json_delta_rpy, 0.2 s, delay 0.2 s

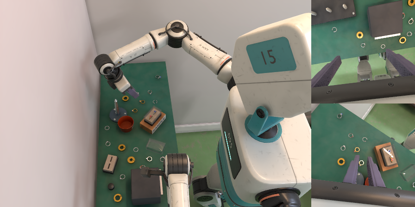R 451 -391 137, -37 -19 -91, -47 88 1, 22. L 321 99 182, 0 0 -100, 0 -100 0, 128. Base. Camera 391 417 1145, -3 -59 -80, -100 5 0

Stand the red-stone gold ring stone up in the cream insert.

{"right": {"position": {"x": -5.2, "y": -11.8, "z": -15.5}, "rotation": {"roll": -0.3, "pitch": 0.5, "yaw": -8.7}}}
